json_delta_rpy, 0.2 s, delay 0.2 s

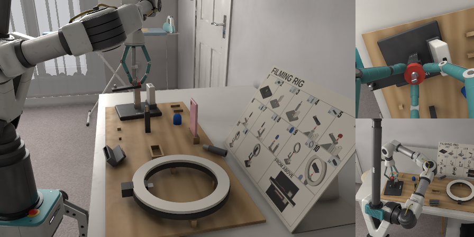R 498 165 141, -1 -1 -100, 88 -47 0, 30, tips 0 -22 199, 19 11 199, -18 11 199. Base. Camera 707 -1001 476, -3 92 -39, 100 4 0

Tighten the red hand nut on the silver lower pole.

{"arm": {"position": {"x": -0.3, "y": 0.3, "z": -0.2}, "rotation": {"roll": 0.0, "pitch": 0.0, "yaw": -24.5}, "grip": 0.08}}
